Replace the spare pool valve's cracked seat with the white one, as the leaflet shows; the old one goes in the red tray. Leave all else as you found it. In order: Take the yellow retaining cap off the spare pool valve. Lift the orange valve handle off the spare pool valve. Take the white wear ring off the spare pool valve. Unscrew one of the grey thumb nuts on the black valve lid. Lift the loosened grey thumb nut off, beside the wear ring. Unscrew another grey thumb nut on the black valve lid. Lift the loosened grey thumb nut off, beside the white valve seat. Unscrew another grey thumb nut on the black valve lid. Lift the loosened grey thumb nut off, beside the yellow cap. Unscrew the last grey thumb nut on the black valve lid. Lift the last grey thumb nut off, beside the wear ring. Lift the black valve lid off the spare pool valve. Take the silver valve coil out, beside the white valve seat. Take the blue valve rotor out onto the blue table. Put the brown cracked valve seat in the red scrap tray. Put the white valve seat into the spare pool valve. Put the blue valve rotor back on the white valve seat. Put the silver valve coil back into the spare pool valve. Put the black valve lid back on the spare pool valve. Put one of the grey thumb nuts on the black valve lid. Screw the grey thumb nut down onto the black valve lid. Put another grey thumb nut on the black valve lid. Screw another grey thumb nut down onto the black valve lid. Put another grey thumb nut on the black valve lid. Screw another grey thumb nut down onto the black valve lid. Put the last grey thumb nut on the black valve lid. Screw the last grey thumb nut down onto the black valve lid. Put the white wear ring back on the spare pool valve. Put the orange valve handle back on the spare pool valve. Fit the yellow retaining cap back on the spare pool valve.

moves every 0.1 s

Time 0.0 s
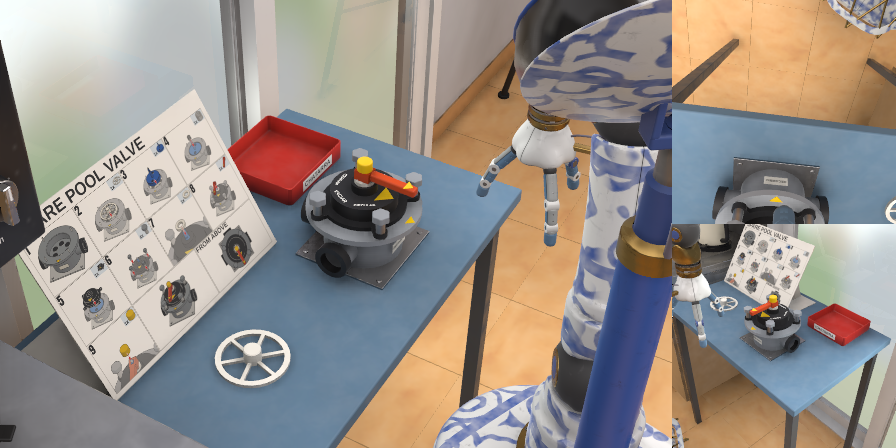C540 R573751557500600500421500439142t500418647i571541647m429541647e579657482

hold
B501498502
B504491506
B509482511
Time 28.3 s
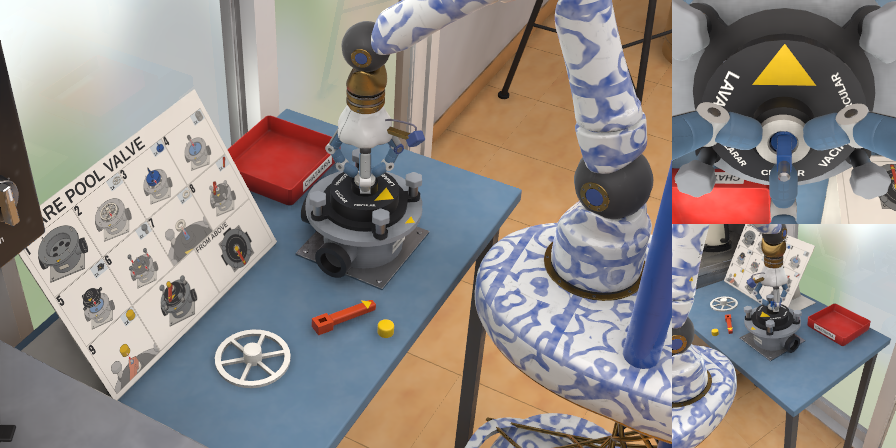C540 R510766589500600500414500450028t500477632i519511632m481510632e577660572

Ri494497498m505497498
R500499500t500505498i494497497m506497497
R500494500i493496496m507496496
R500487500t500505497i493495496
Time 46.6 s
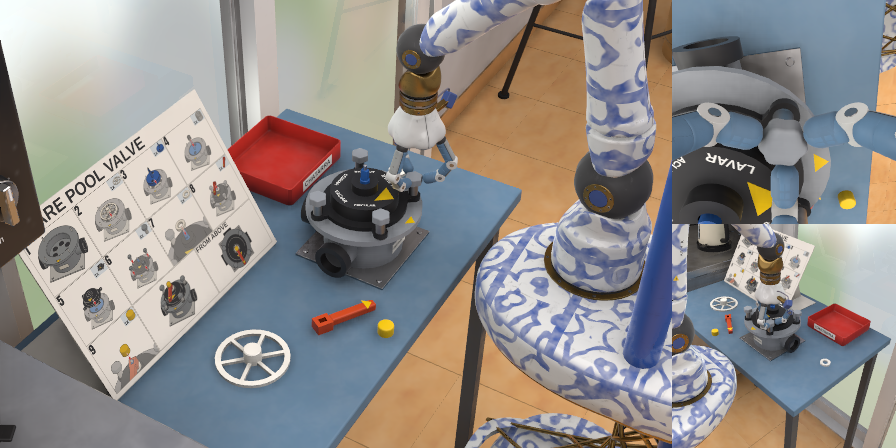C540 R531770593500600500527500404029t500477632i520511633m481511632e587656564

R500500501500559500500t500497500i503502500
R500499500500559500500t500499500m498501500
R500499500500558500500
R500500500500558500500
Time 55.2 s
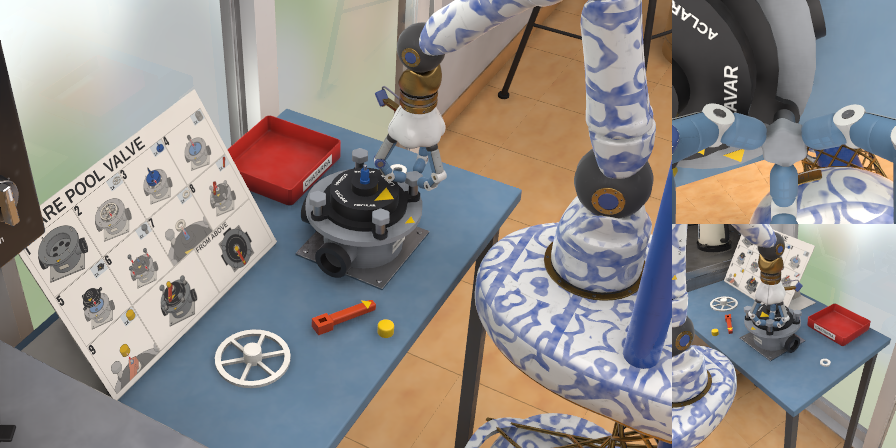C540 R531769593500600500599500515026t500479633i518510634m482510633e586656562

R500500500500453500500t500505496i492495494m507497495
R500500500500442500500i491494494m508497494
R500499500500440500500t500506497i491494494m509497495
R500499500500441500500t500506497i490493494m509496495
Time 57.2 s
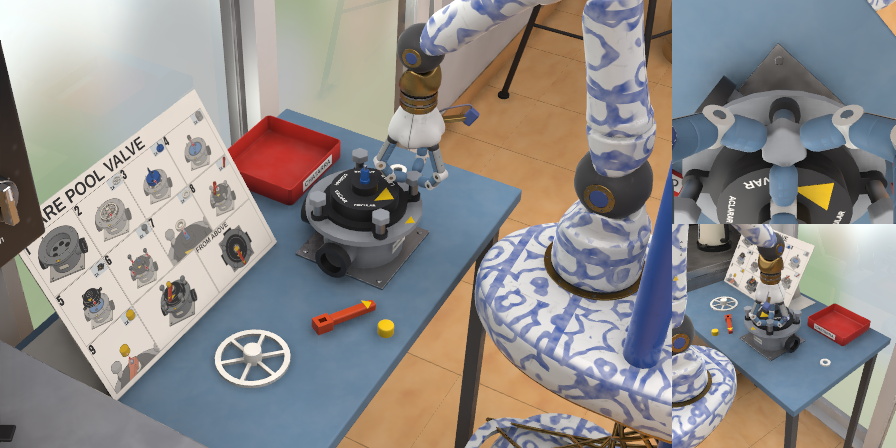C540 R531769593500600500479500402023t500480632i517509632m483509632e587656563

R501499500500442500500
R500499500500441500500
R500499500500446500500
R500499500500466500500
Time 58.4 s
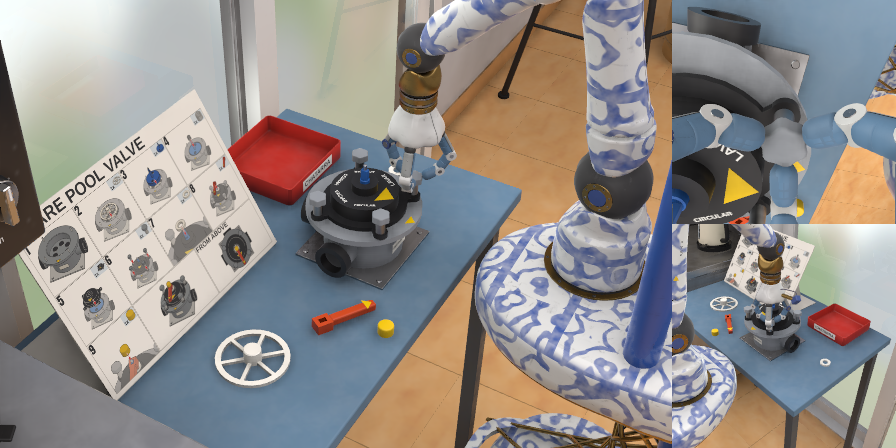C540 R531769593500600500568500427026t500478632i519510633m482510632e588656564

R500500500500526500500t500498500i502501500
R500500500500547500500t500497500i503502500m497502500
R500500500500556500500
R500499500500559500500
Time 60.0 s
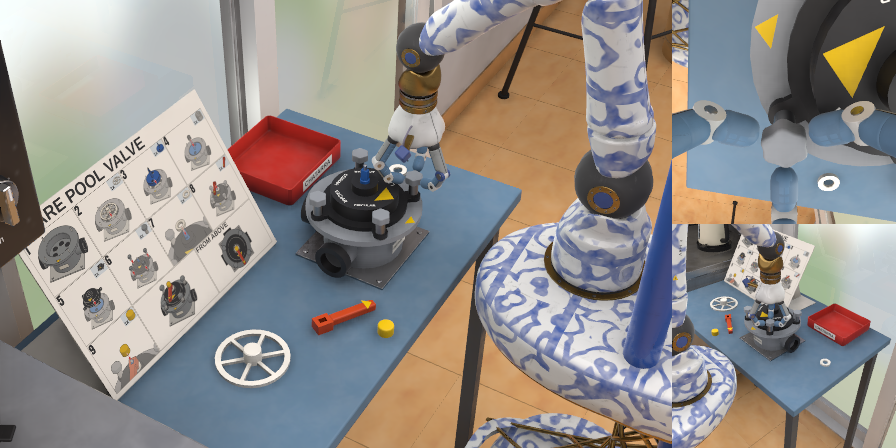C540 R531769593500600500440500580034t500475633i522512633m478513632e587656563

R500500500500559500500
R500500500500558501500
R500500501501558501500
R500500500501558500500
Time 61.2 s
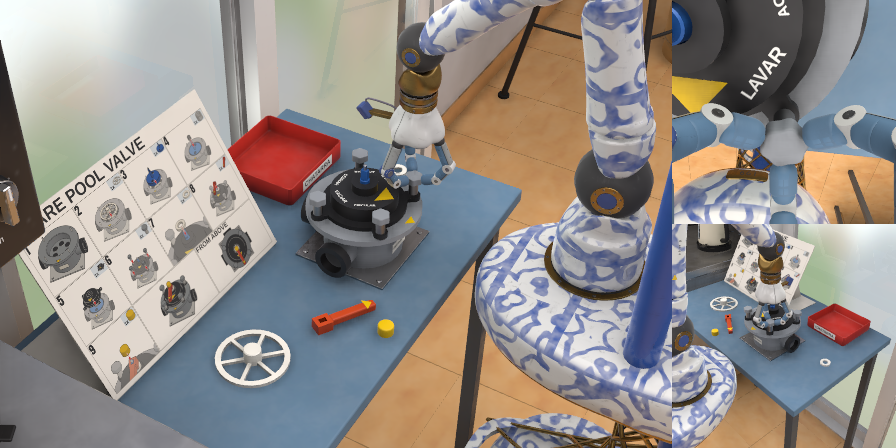C540 R531769593500600500574500567025t500479633i518511633m483509634e587656562

R500500500500444500500t500507496i489493492m510495492
R500499500500441500500m511495493
R500498500500441500500
R500498500500441500500
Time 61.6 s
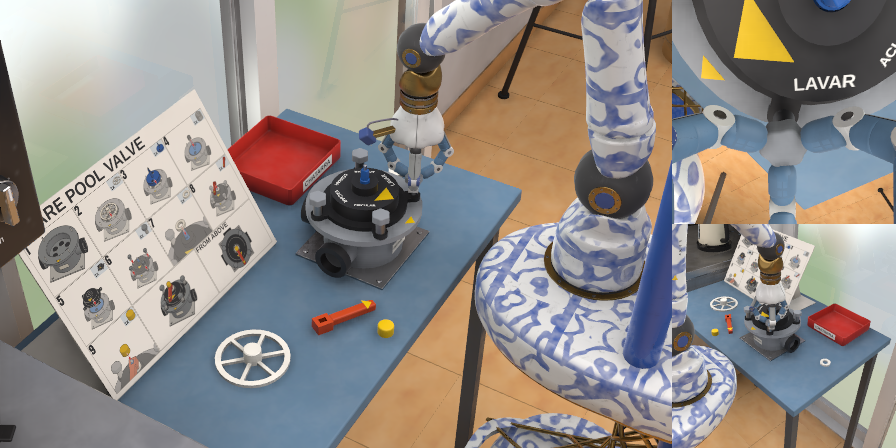C540 R531769593500600500497500600023t500480632i517510632m483509632e587656562

R500499500500441500500
R500499500500441499500
R500498499500441499500
R500498499499440500500
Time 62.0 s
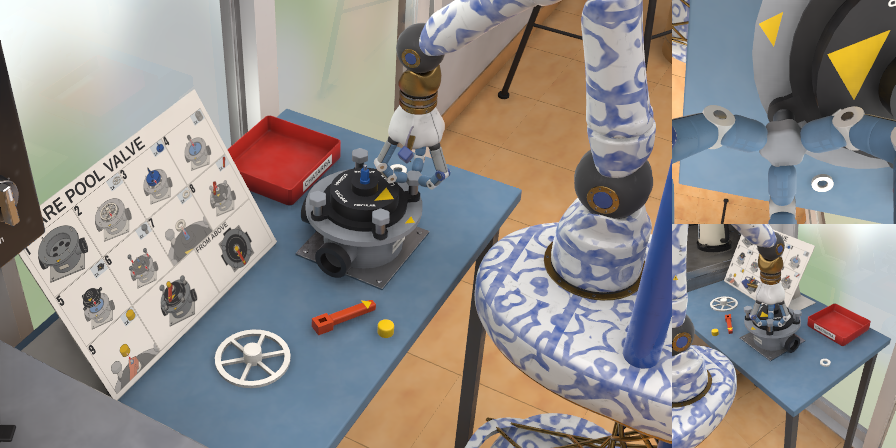C540 R531769593500600500421500561023t500480632i517510632m483509632e587656563

R500498500499441500500
R500498500500442500500
R500498499500441500500
R500498499500440500500
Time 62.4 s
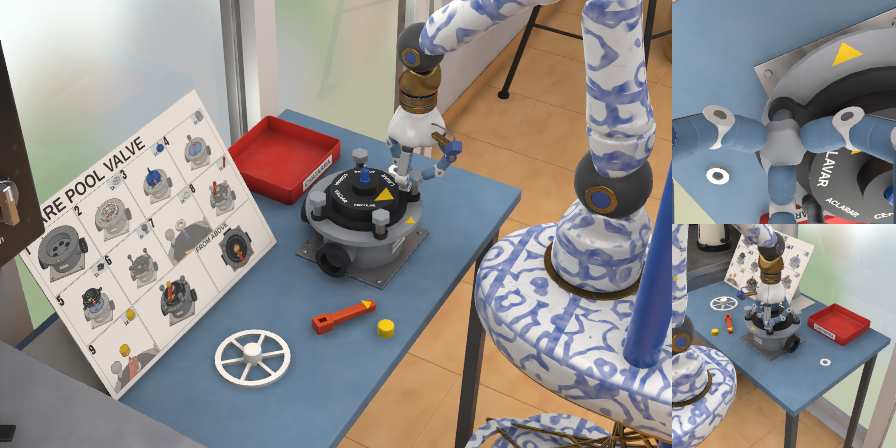C540 R531769593500600500403500477023t500480632i516510632m483508632e587656563

R500498500500441500500
R501498500500441500500
R501498500500441500500
R500498500500441500500
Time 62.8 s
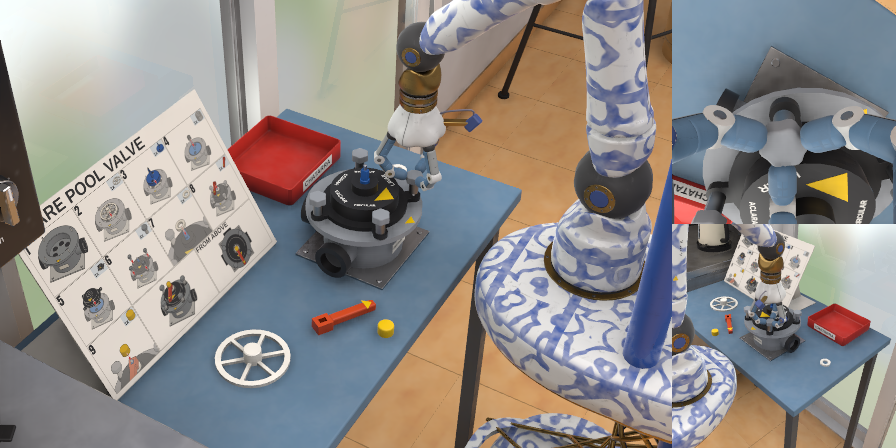C540 R531769593500600500457500410023t500480632i517510632m483509632e588656563

R500500500500441500500
R500500500500441500500
R500499500500441500500
R500499500500445500500
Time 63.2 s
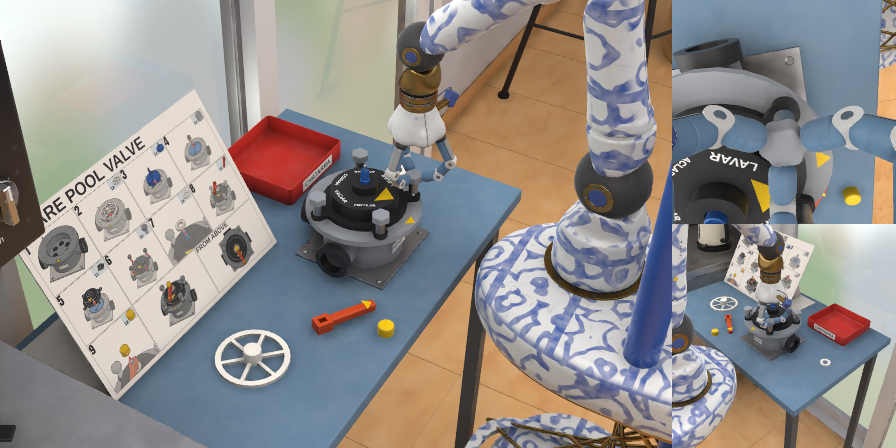C540 R531769593500600500543500410023t500480632i517510632m483509632e588656563

R500499500500466500500
R501498500500488500500
Rt500505497i491495494m508497495
Rt500504498i492496496m507498497
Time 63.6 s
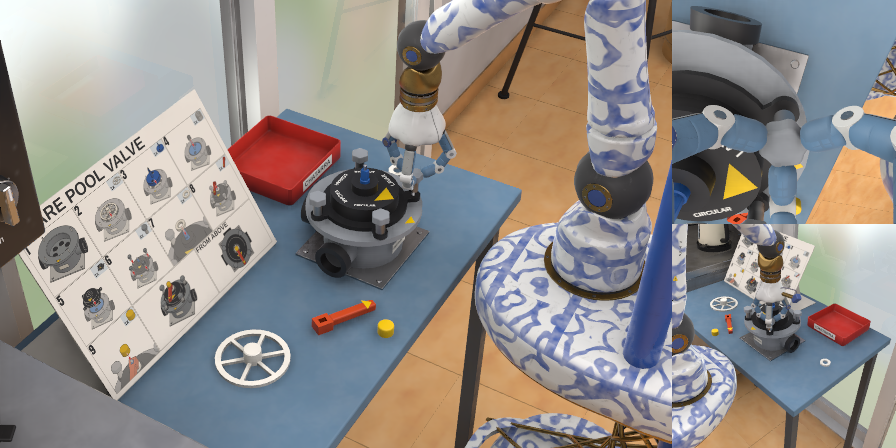C540 R531768593500600500569500428023t500480632i517510632m483509632e588656563

hold
hold
R500494500m507498496
R500488500
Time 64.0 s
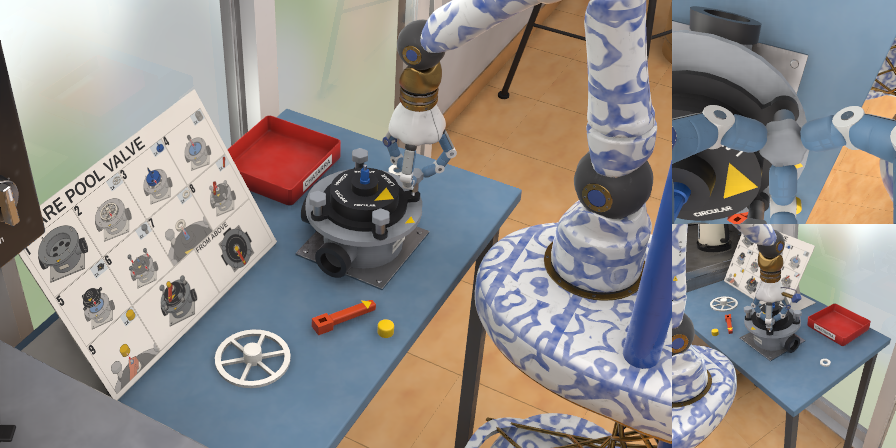C540 R531767593500600500569500427023t500480632i517510633m483509632e589656563

R500485500
R500487502500502500500
R502494509500510500500
R504501516500519500500
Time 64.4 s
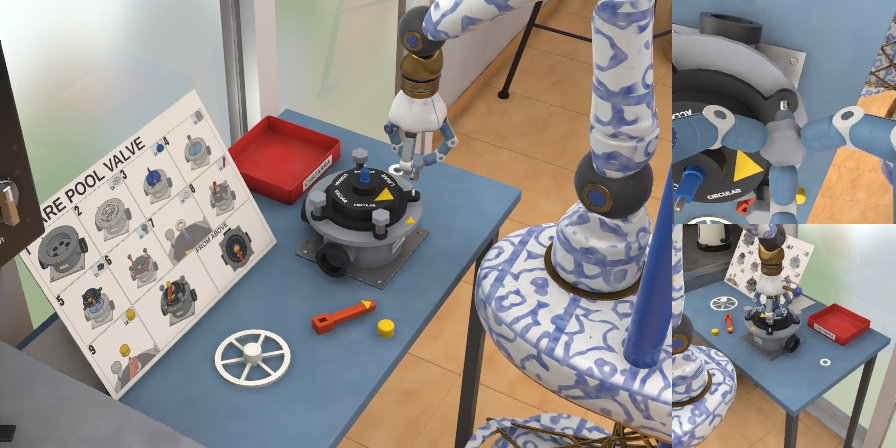C540 R531762595500600500564500423023t500480632i517510633m483509632e591655561

R505507523500530500500
R506511527500540500500i491496495
R507513529500547500500t500505497i490495494m508497495
R507513530500550500500t500506496i489495493m510496494
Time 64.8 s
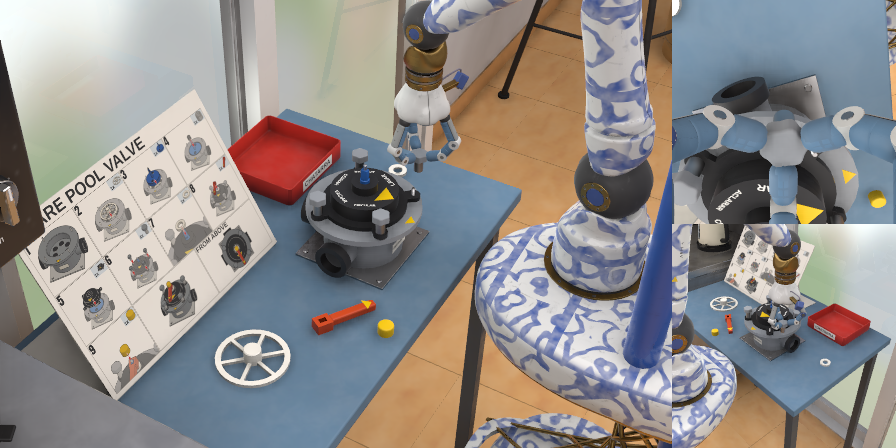C540 R534767606500600500512500401023t500480632i517510632m483509632e587656567

R507513529501549500500
R507515528501549500500
R507515528501550500500t500506497i489494493e483507513
R507515528501551500500
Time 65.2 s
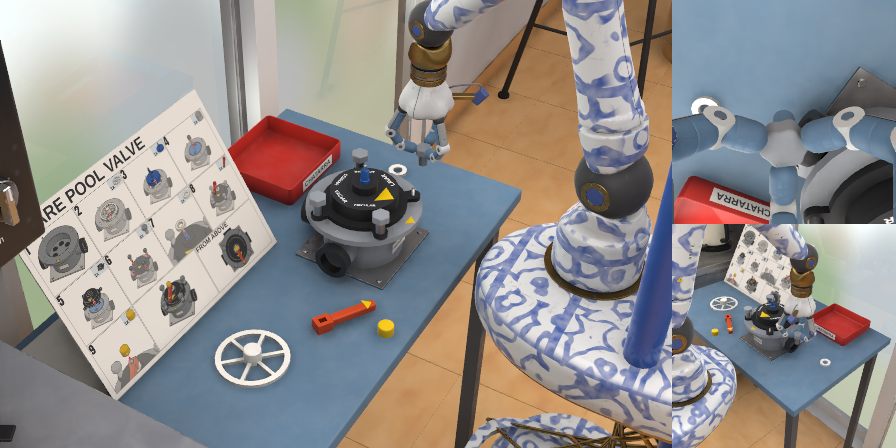C540 R537773619500600500440500420023t500480631i517511632m483509632e580659573

R506516527500550500500
R506517528500550500500
R506518527501549500500
R506520524501548500500
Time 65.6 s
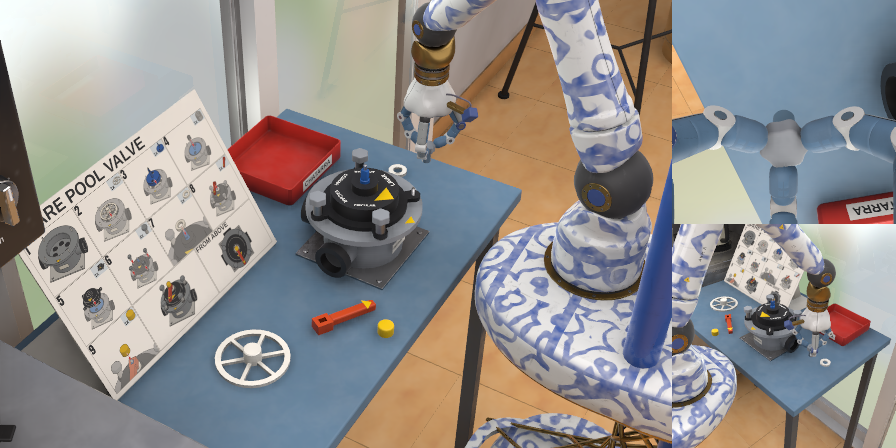C540 R539781631500600499401500483023t500480631i517511632m483509632e572664581

R506522523501544500500
R506523521501538500500
R504520514501525500500
R502517508500513500500t500504498i491496495m508497496
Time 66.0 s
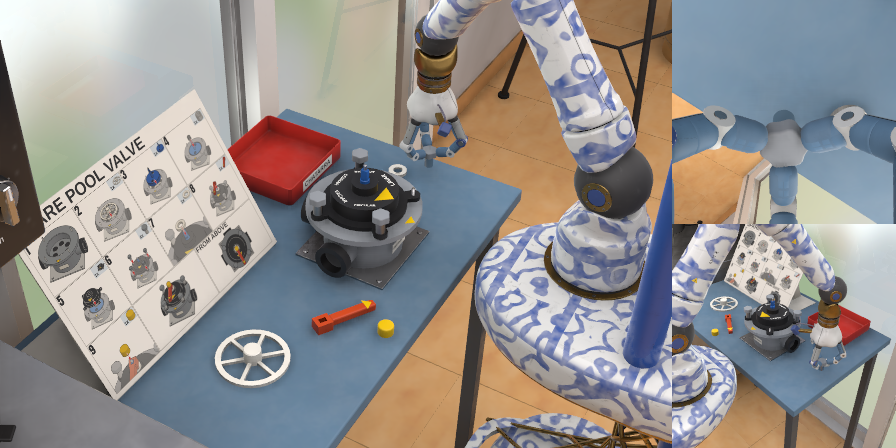C540 R541791640500600500407500537023t500480631i517511632m483509632e565670587

R501513503500505500500t500501500i497498499m503499499
R500509501t500499500i501500500m499500500
R500504499501500500500t500499500i501501500m499501500
Rt500498499i501501499m499501499
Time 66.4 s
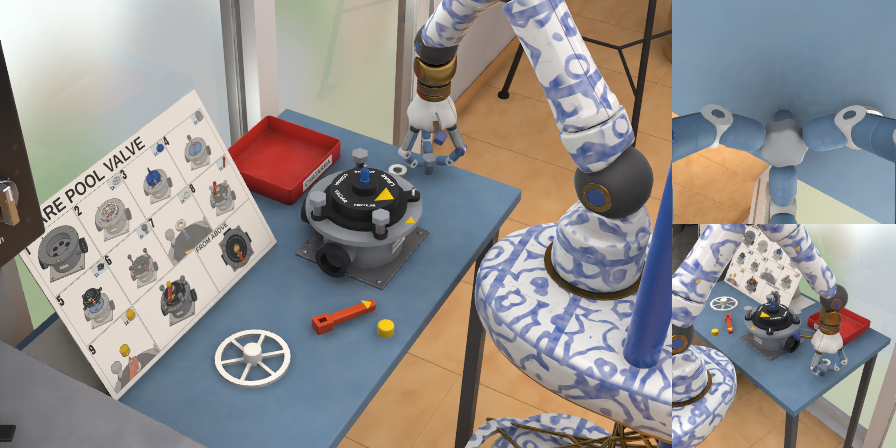C540 R541795640500600500409500542026t500479632i518511633m482510633e563672590

Rt500498500i502501500m498501500
Rt500494500i505503500m495503500
Rt500495501m495503500
Ri504501500
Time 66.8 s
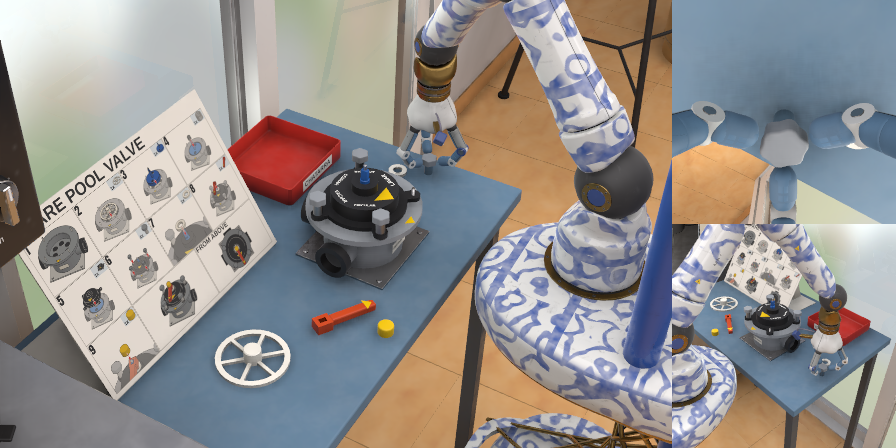C540 R541795640500600500409500542036t500474632i522514633m478512632e563672590

hold
hold
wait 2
R500491500
R500480500500501500500
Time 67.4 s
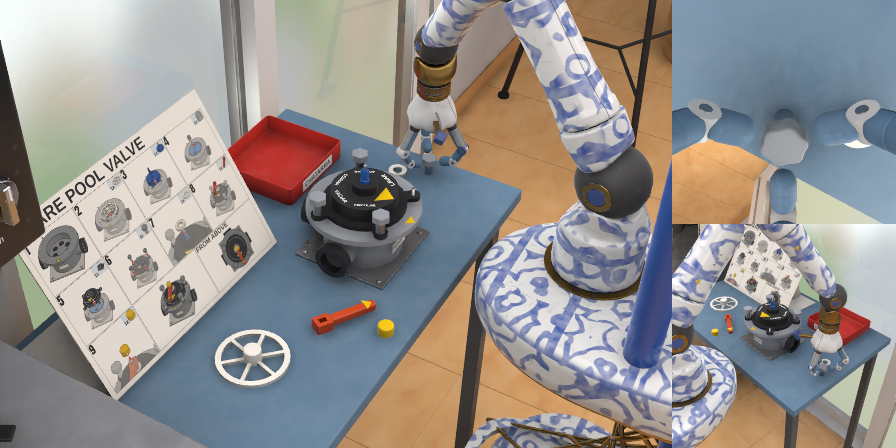C540 R541793640500600500409500542039t500473632i524513633m476513632e564671589

R498468497500506500500
R494461494500513500500
R489458487500524500500
R484460480499534500500
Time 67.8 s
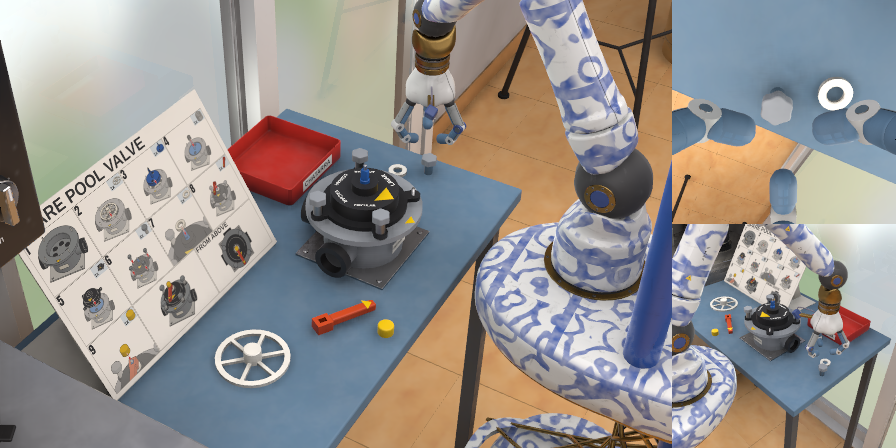C540 R539777637500600501420499559039t500473632i524513633m476513632e568665580

R477464474499541500500
R472468469500545500500
R469473465500547500500
R468477463499548500500
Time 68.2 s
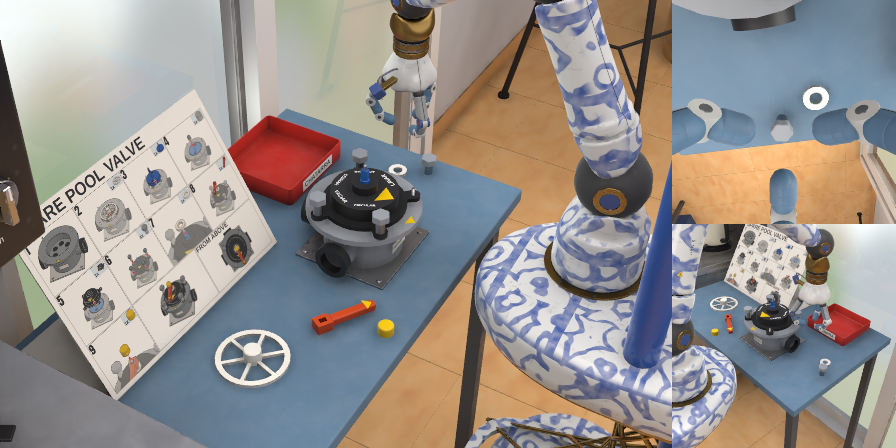C540 R527763624500600501472499596039t500473632i524513633m476513632e571661568

R466482461499548500500e497499477
R466486461500547500500
R466490460500547500500
R465493459500548501500
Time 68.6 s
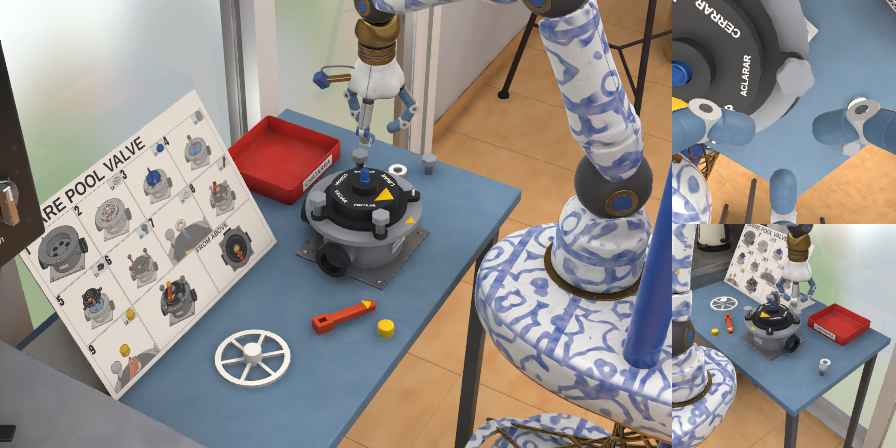C540 R513756606501600500542499591039t500473632i524513633m476513632e570661558

R464497460500547501500
R465500460499547501500
R466504461499545501500
R470508465500540500500
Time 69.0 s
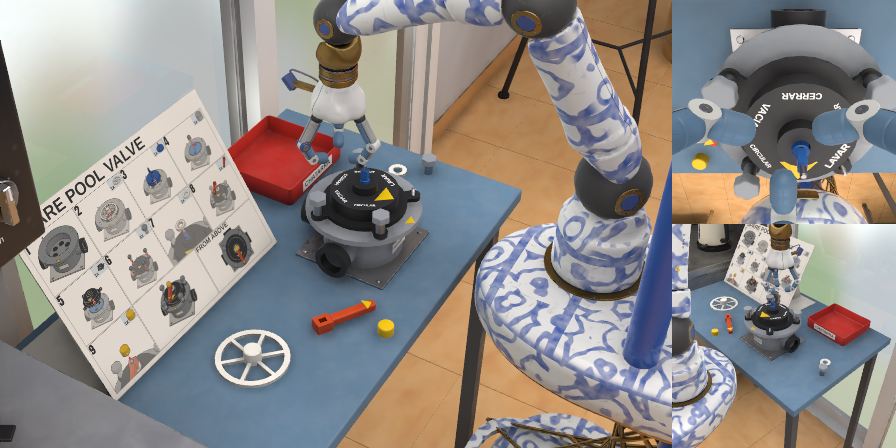C540 R498756589500600500591500542039t500473632i524513633m476513632e563664550

R477512474500531500500
R485515484500521501500
R494519493500511501500
R499523497
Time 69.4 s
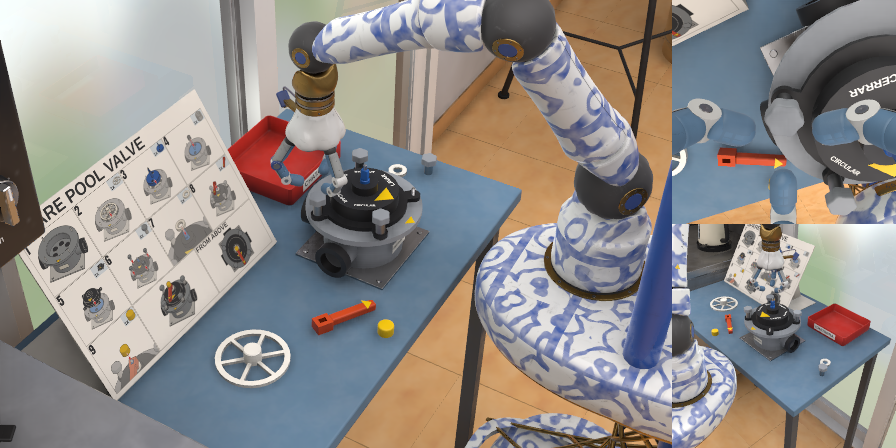C540 R491763580500600500600500509039t500473632i524513633m476513632e556668544

R500521500
R500515501
R500507501
R500502500
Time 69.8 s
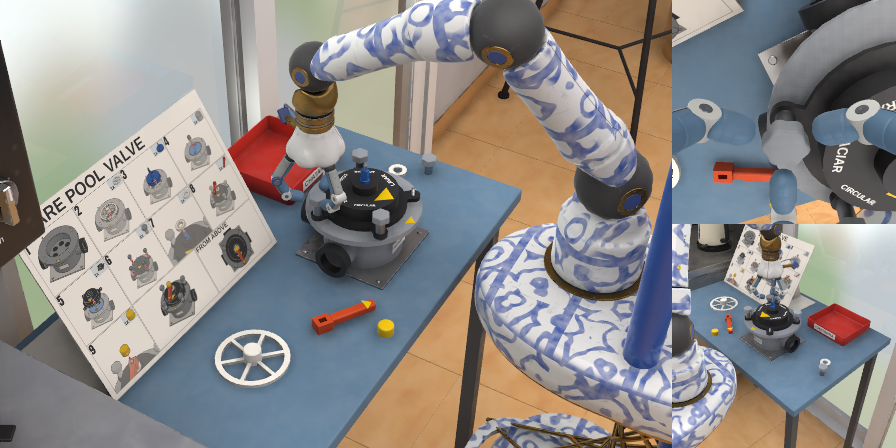C540 R491770580500600500600500509039t500473632i524513633m476513632e554670544

hold
hold
R501499500t500504500i497499500m502499500
Rt500506500i495498500m504498500
R501500500m504498500
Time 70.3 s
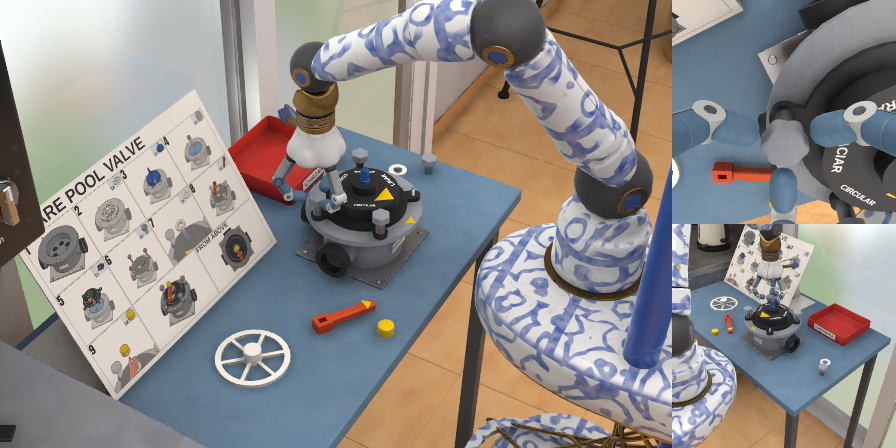C540 R491770580500600500600500509034t500476632i522513633m478512632e554670544

Rt500503500i496497500m504498500
Rt500502500i496497500m504498500
Rt500502500i496497500m504498500
Rt500499500i499500499m501500500
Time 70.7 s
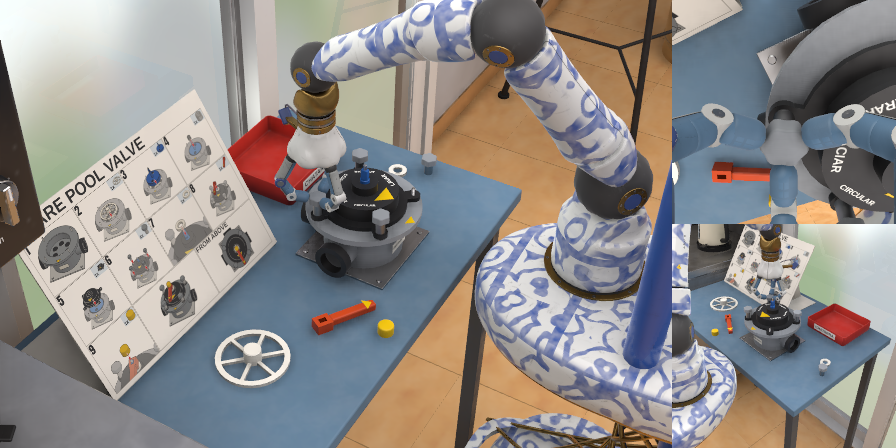C540 R491770580500600500600500509026t500479633i518510633m482510633e554670544

R500500500500497500500t500501498i495498496m504498497
R500500500500476500500t500505497i491495494m508495495
R500500500500454500500t500507496i489494493m511494493
R500499500500445500500i490493493m510496494
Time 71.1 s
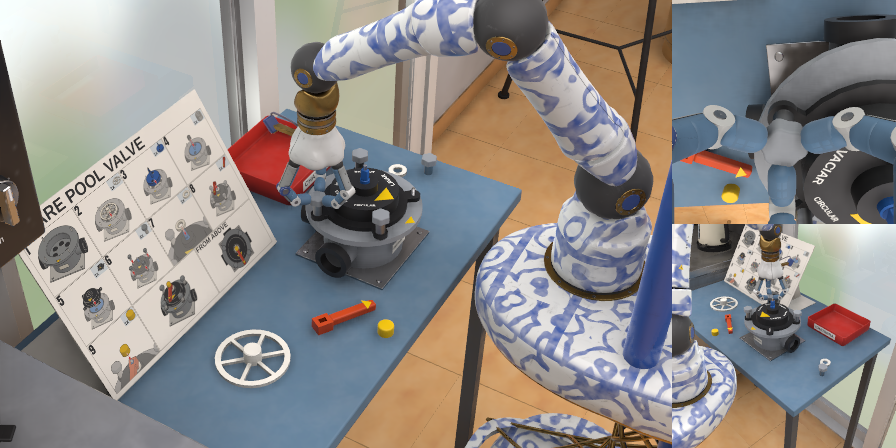C540 R491770580500600500585500553023t500480631i516511632m483508632e555669546

R500499500500443500500e503497510
R500499500500443499500
R500499500500443499500
R500499500499443500500
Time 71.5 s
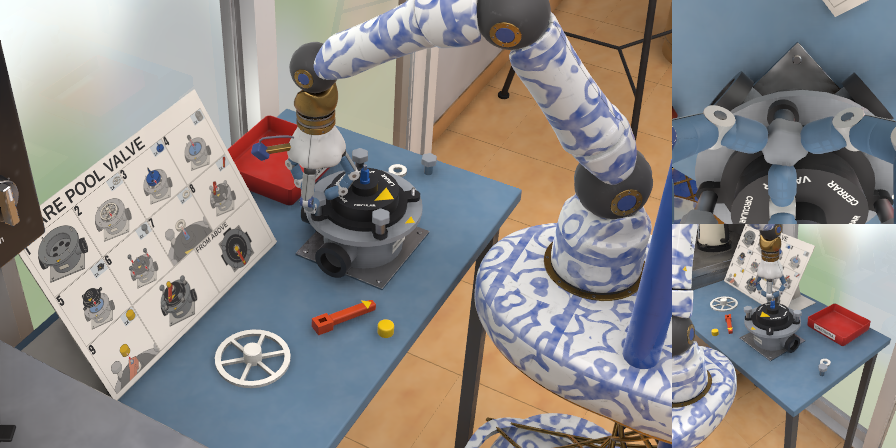C540 R491770580500600500515500599023t500480631i516511632m483509632e556668551

R500499500500443500500
R500500500500443500500
R500500500500442500500
R500499500500443500500
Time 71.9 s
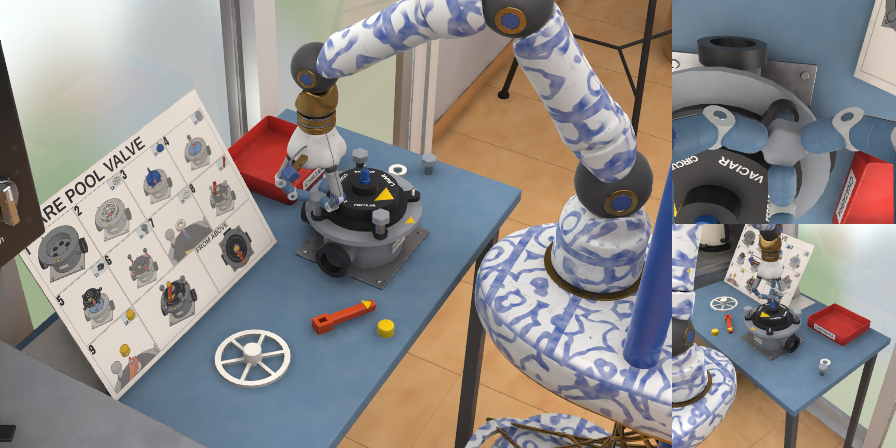C540 R491770580500600500434499575023t500480631i516511632m483509632e558666557

R500499500500443499500
R501500500500443499500i491492494m510498495
R501500500500443500500
R501500500499442500500
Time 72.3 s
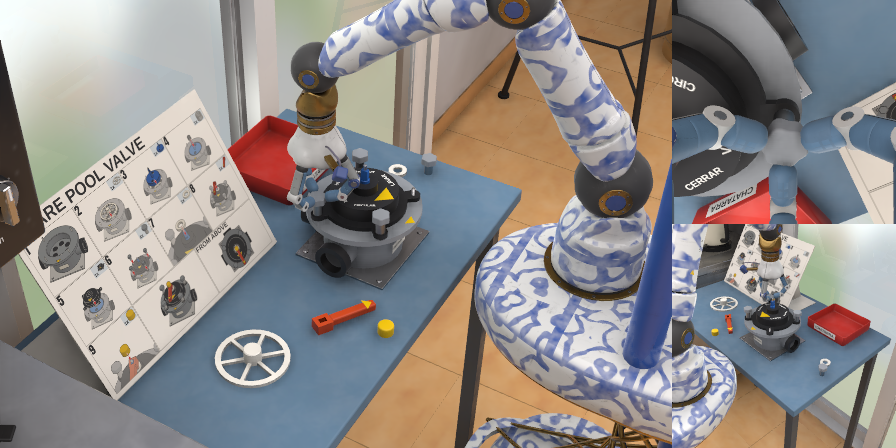C540 R491770580500600500400500498023t500480631i517510632m483509632e559666561

R500500500500442499500
R500500500500443499500
R501500500500442500500
R501500500500443500500
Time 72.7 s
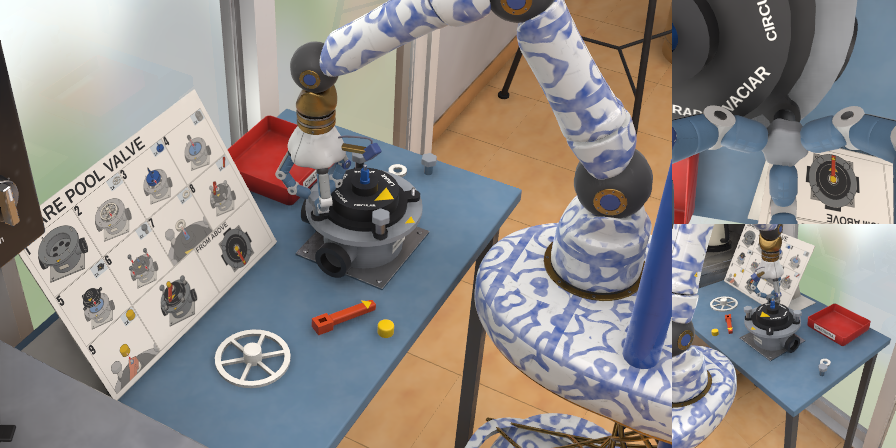C540 R491770580500600500437500422023t500480631i517510632m483509632e560666566

R501500500500443499500
R501500500500443499500
R501500501500442500500
R501500501499443500500e502500507
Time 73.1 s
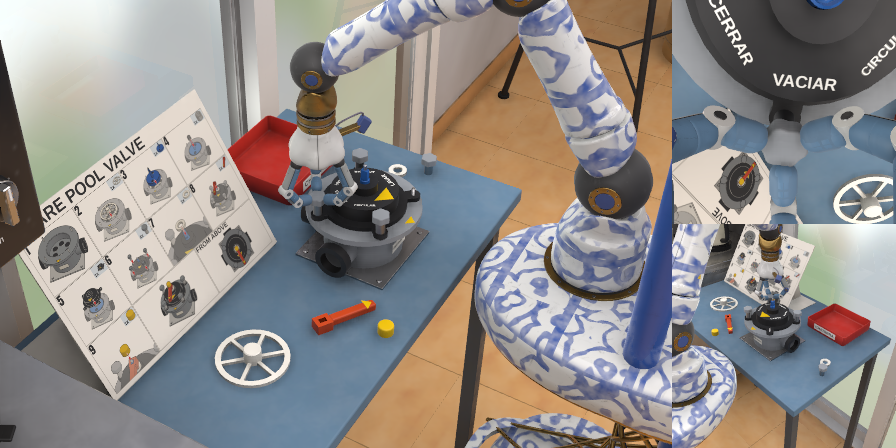C540 R491770580500600500519500402023t500480631i517510632m483509632e561666570

R501500501499443499500
R501500501500443499500
R501500501500447500500
R500500501500467500500
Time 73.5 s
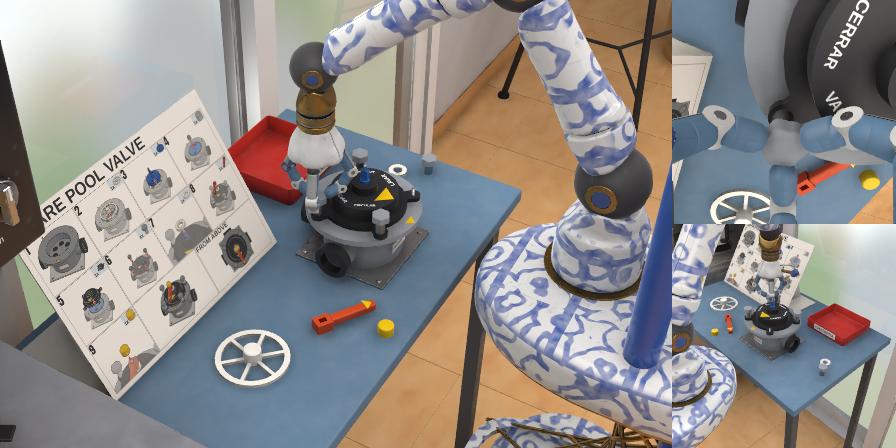C540 R491770580500600500583500445023t500480631i516510632m483509632e562667574

R500500501500489500500
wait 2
R500500500t500504498i493494495m508498496
Rt500501500i498498499m503499499
R500501500500502500500t500499500i501500500m499500500
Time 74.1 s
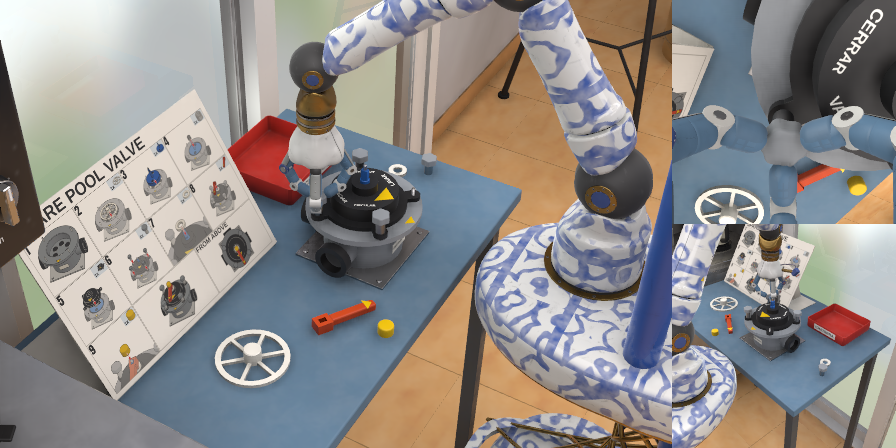C540 R491770580500600500586500448023t500480631i517510632m483509632e562667575

R500501500500506500500t500499500i501501500m499501500
R500500500500525500500t500498500i501501500m499501500
R500500500500546501500t500498500i502501500m498501500
R500500500500555501500t500497500i502502500m497501500
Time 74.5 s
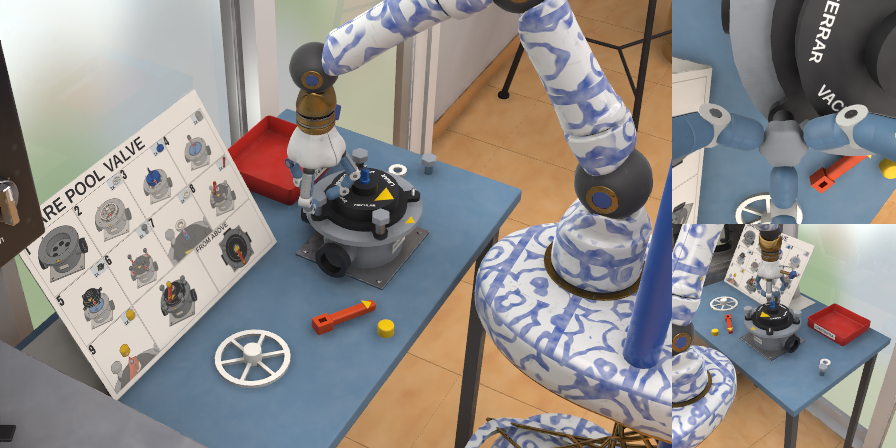C540 R491770580500600500561500421028t500478631i519511632m481511632e562666573

R500500500500557500500
R500500500500557500500i502501500m498501500
R500499500500557500500t500499501
R501499500500557500500m499501501
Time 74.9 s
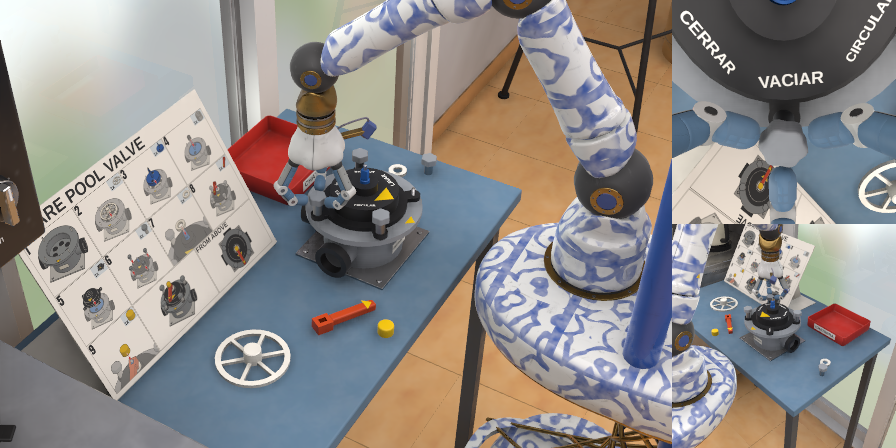C540 R491770580500600500479500402033t500475632i521513632m478512632e561666568

R500500500500557500500i501500500
R500500500500557500500
R500500500500557500500
R500500500501557500500
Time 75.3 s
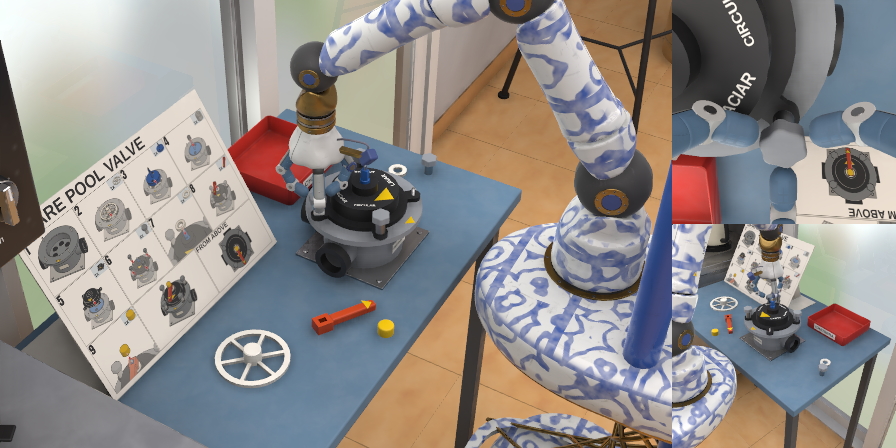C540 R491770580500600500412500453034t500475632i522513633m478512633e560666564

R500500500501557500500
R500499500500557500500
R500499500500557501500e497501487
R500500500500557501500
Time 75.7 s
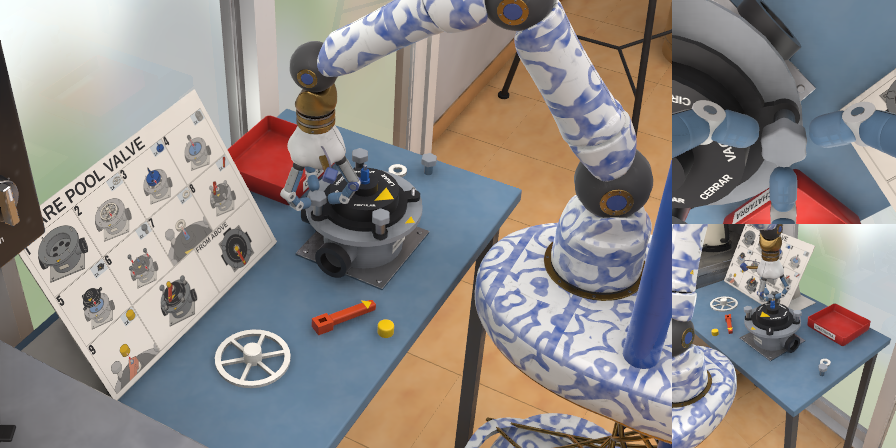C540 R491770580500600500407500536035t500475632i522513633m478512633e559666560

R500500499500557500500
R500500500500557500500
R500499500500558500500
R500499500500557500500
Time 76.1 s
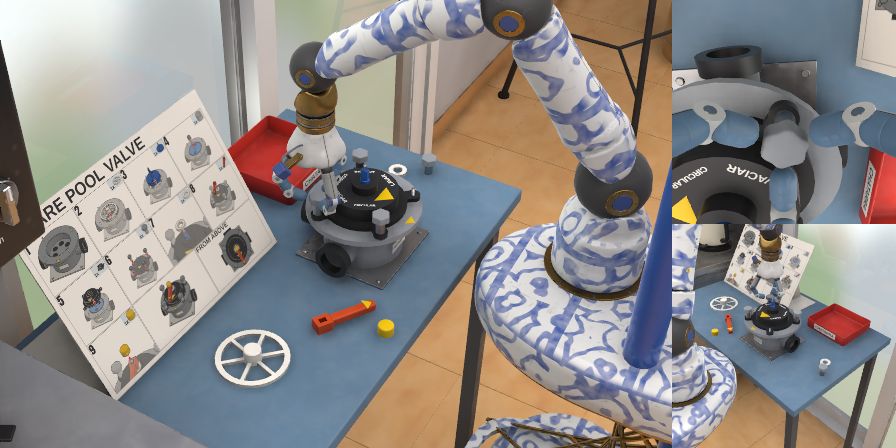C540 R491770580500600500467500594035t500475632i522513633m478512633e557667555

R500500501501557501500
R500500500501557501500
R501500500500557500500
R500500500500557500500
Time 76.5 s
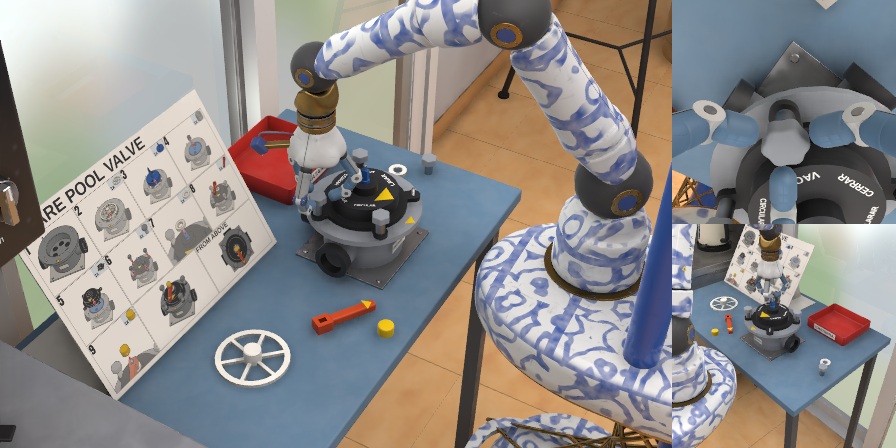C540 R491770580500600500550500586035t500475632i522513633m478512633e556668550

R500499500500557500500
R500499500500557500500e494505483
R500500500500554500500t500503500i498499500m503499500
R500500499500534500500t500505500i496498500m505498500
